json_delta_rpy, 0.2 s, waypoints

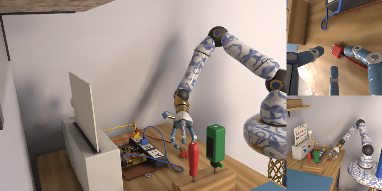R 467 -126 43, 43 65 -63, -34 -53 -78, 44, tips 0 -30 147, 26 15 147, -26 15 147. Base. Camera 1015 659 520, -42 -87 -26, -89 45 -6

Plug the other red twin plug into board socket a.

{"arm": {"position": {"x": 8.6, "y": 15.7, "z": -12.3}, "rotation": {"roll": -0.1, "pitch": 0.2, "yaw": 0.1}, "thumb": {"thumb_x": 0.0, "thumb_y": 0.0, "thumb_z": -0.1}, "index": {"index_x": -0.5, "index_y": 0.5, "index_z": 0.5}, "middle": {"middle_x": -0.2, "middle_y": 0.3, "middle_z": 0.0}}, "base": {"forward": 0.2, "left": 0.0, "turn_left": 0.0}}
